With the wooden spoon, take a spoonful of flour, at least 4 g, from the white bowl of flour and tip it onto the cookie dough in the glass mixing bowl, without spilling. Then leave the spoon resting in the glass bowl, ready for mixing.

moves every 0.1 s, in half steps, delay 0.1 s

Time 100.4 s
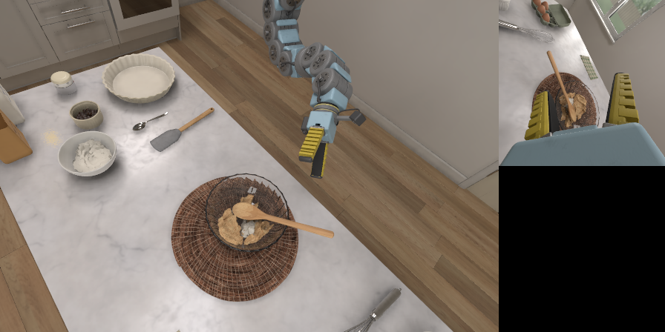C557 R553623330476536410448417481092e554626437

hold
hold
hold
hold
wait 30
done
